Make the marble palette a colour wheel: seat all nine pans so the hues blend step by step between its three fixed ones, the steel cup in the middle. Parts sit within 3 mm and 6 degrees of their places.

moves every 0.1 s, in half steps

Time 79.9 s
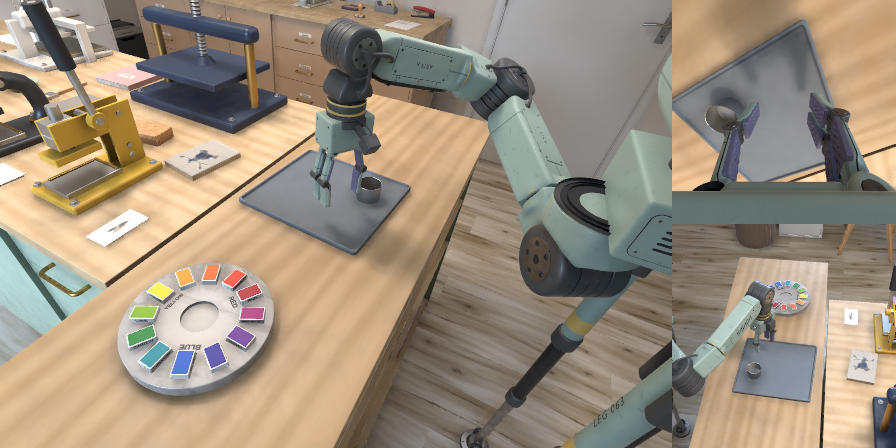C540 R507596393499600500414499448063e588561432

R564500572e586508506
R557500565e575504500
R546500553e564496494
R532500539e550482488
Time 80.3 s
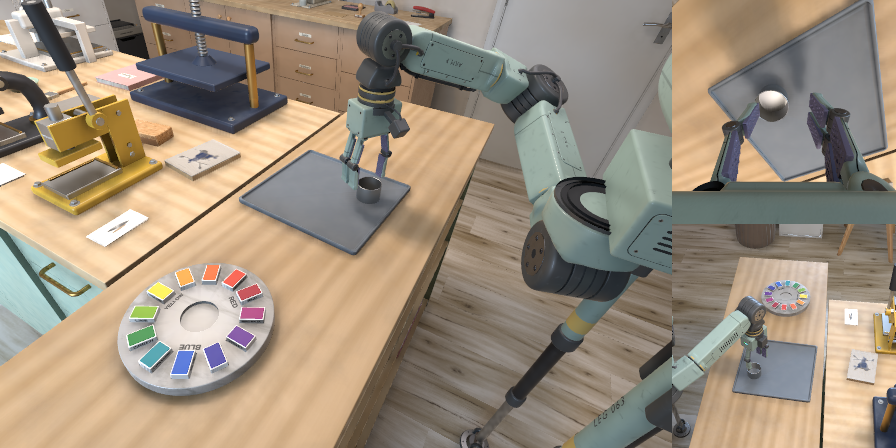C540 R522596409499600499414499448063e605563432

R515500519e526482489
hold
hold
hold
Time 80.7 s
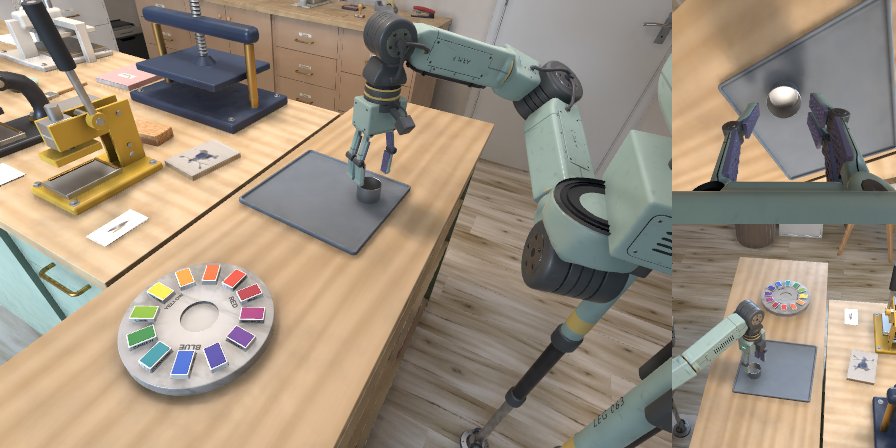C540 R524596411500600500414500448063e608560431

R501514499
R501528499
R500530500
R499526499
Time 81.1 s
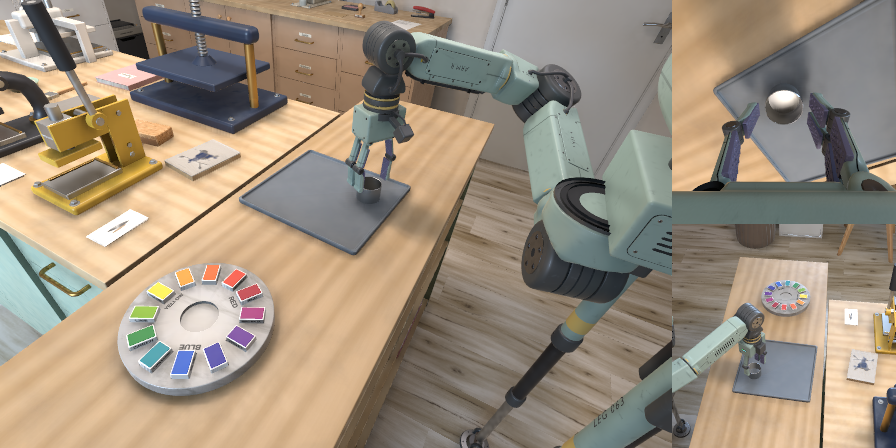C540 R524600411500600500414500448063e609563432

R500518500
R500510500
hold
R500502500
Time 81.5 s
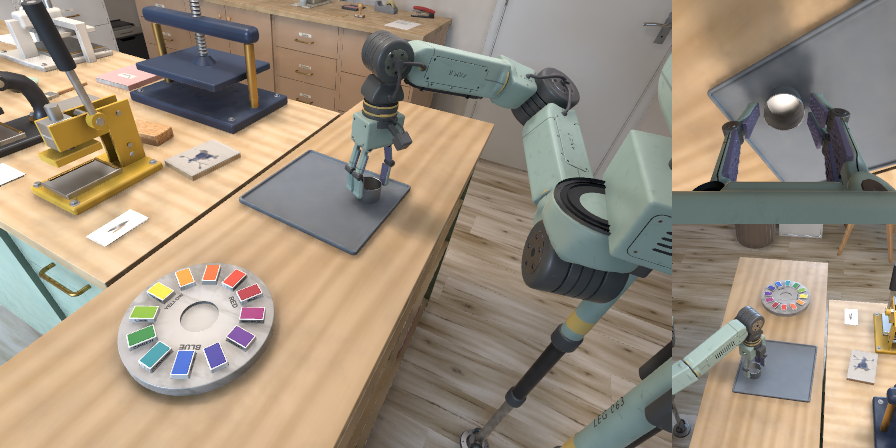C540 R524603411500600500414500448063e609564432

R500500500500500500484
hold
hold
hold
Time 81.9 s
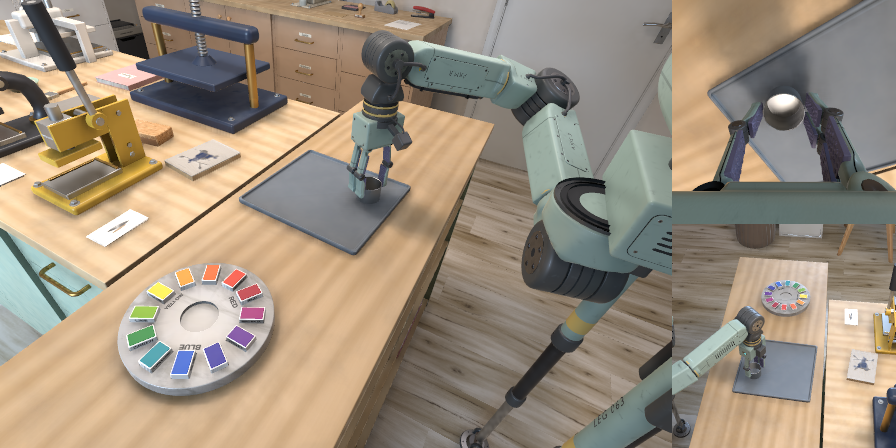C540 R524603411500600500414500448050e609564432

hold
hold
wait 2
R500478500
R497460497
